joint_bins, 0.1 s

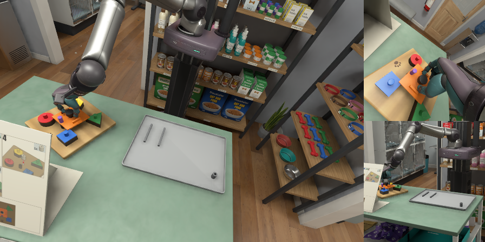R joints 33 77 46 64 88 -73 -61, 662 -215 78, 0 0 -100, 5 -100 0, 20, tips 15 23 124, 18 71 125, 7 45 69, -10 42 62, -22 40 55. Torso joints 830. Base. Camera 997 253 633, -69 -11 -72, -36 91 21

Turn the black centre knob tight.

128 128 128 128 128 128 128 28 125 131 128 130 125 128 128 128 128 128 128 128 128 128 128 128 128 128 128
